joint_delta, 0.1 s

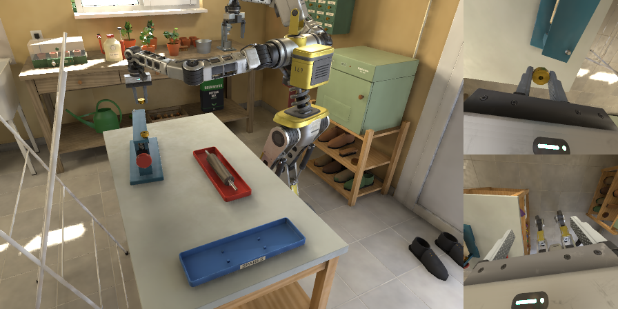R joints 126 3 -100 67 -54 97 -117, 436 31 412, 0 0 -100, 0 -100 0, 110. L joints 60 76 -44 58 75 -100 139, 387 633 208, 0 -1 -100, 32 95 0, 30. Torso joints 429. Base. Camera -908 1183 720, 66 -56 -51, -65 -76 0

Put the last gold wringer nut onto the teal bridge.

L551496517429445464614470 B500500500
